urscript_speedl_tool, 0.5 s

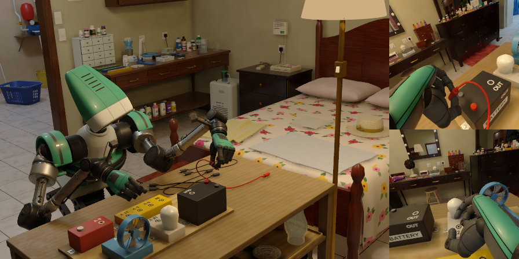R -198 690 1476, 77 63 9, 33 -27 -90, 12, tips 17 28 106, 18 66 108, 6 43 74, -10 40 66, -21 39 60. L 40 656 1572, -24 89 -39, -38 28 88, 2, tips 17 -34 106, 18 -58 108, 6 -45 63, -10 -43 55, -22 -42 50. Camera 815, -1 31 95, 100 5 0

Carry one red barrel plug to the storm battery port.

speedl(in_tool([0.000, 0.000, 0.000, 0.00, 0.00, 0.00]), a=5) # right
rq_move(224) # right
set_thumb([0.000, 0.000, 0.000]) # right
set_index([0.000, 0.000, 0.000]) # right
set_middle([0.000, 0.000, 0.000]) # right
set_ring([0.000, 0.000, 0.000]) # right
set_little([0.000, 0.000, 0.000]) # right
speedl(in_tool([0.089, -0.046, 0.067, -0.27, 0.45, -0.37]), a=5) # left
rq_move(255) # left
set_thumb([0.000, -0.002, -0.002]) # left
set_index([0.000, 0.000, 0.000]) # left
set_middle([0.000, 0.000, 0.000]) # left
set_ring([0.000, 0.000, 0.000]) # left
set_little([0.000, 0.000, 0.000]) # left
